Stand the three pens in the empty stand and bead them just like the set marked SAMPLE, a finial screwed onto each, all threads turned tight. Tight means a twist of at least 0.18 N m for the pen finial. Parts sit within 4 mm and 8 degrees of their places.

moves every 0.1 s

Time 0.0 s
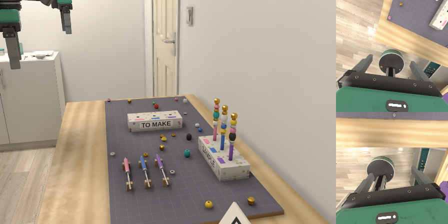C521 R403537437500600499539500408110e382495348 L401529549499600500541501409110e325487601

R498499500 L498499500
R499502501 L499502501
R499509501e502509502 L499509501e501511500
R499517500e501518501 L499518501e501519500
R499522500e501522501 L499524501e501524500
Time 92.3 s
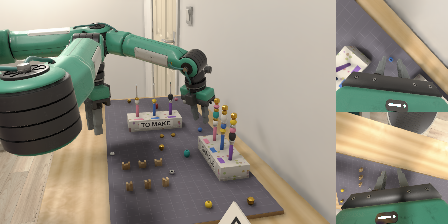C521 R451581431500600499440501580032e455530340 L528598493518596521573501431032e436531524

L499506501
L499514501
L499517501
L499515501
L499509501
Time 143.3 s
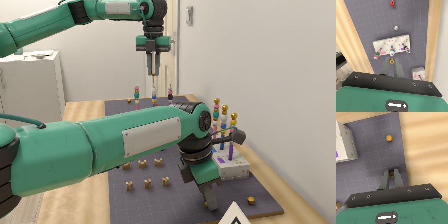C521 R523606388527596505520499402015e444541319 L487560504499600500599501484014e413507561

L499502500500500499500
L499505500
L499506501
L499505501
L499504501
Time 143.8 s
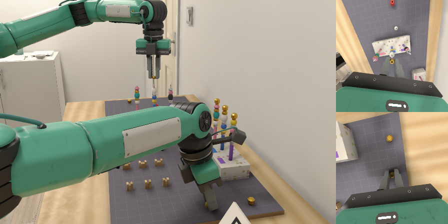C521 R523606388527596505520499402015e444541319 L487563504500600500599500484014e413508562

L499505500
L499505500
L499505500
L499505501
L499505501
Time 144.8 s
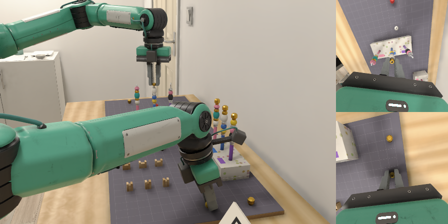C521 R523606388527596505520499402015e444541319 L487569504500600500599500484014e413511562

L499504500
L499504500
L498503501
hold
hold
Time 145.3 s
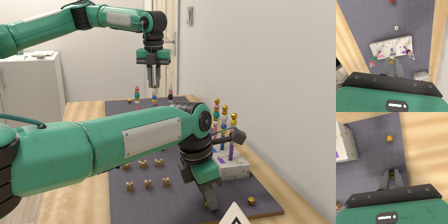C521 R523606388527596505520499402015e444541319 L487571505500600500599500484014e413512562

L499499500
hold
R499495501 L499499500500500500518
R498487502
R497478511500499499500
R494474525500497500500
R492474538500496500500 L498495501e501496497
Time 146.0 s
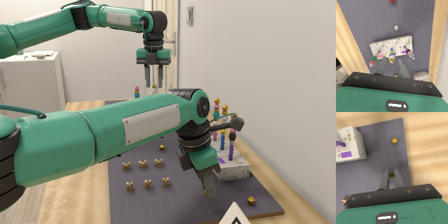C521 R522599393527596505522499402015e445538321 L487571504500600501599500484032e413512562

R491477546500495500500 L498488501
R491480550500495500500 L492479503
R490482549500495500500e517490531 L482475505
R490482550501494500500 L471479509
R490482549500494500500 L462492512
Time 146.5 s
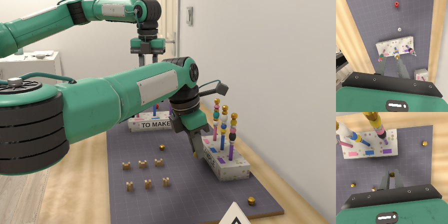C521 R518588418526596508531499405015e453533335 L480562506500600500599500484032e408507566

R490482550500495500500 L456504513
R491483550500495499500 L455513514
R491483549501495499500 L455516513e472506525
R490482549501494500500 L455517513
R490482548500494500500 L462514510
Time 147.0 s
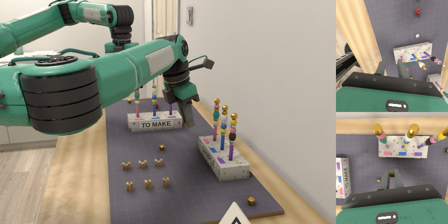C521 R514579445525596511541500409015e460529355 L457568514500600500599500484032e392510581

R491483549500495500500 L471511508
R491484549500495500500 L483506504
R491483548500495500500 L493502501
R491482547501495499500
R490482548501494499500
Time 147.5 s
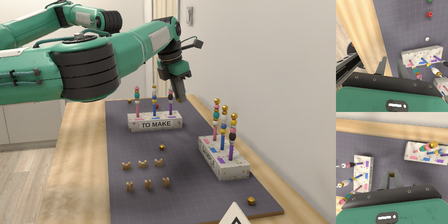C521 R509570472524596513549499413015e462525378 L449571516500600500599500484032e386512585

R490483547500494500500
R490482549500495500500
R491482549501495499500
R491483548501495499500
R492485541500495500500
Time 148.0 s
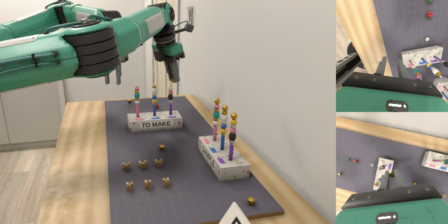C521 R505562496523596515557499418015e459520404 L449571516500600500599500484032e386512585

R493488530
R496493517501498499500
R498497505501499499500
hold
R499499498
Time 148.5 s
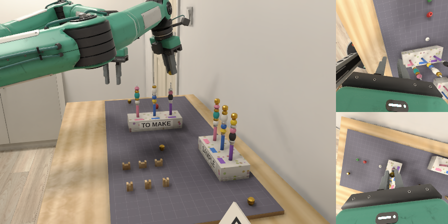C521 R503558508523596516561499420015e455519413 L449571516500600500599500484032e387512585

hold
hold
R499499498
R499499497 L499499498
R500499496
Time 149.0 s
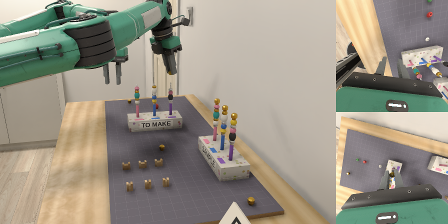C521 R503558508523596516561499420015e455519413 L449571516500600500599500484032e387512585

L499499498
hold
hold
R498505500
R498512500
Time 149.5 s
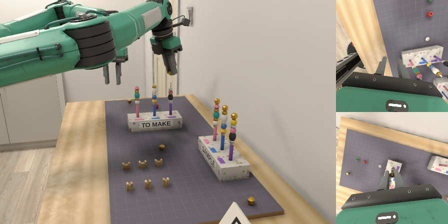C521 R503559507523596516561499420015e455519413 L449571516500600500599500484032e387512585

R498517499
R499518498500500501500
R499517499
R499515499500500500500
R499509499
